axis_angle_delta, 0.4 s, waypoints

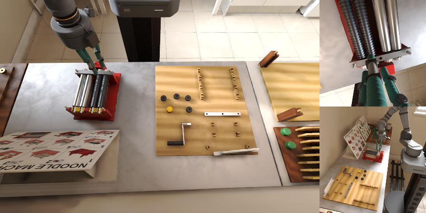R 388 -145 139, 1 0 -100, 44 -90 1, 31. Base. Camera 764 80 632, -37 3 -93, 3 100 2

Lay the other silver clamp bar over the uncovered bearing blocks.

position: 5.1 15.9 0.9; rotation: -0.05 0.36 0.93 1.1; gripper: 3.5
base: 0.0 0.0 0.0
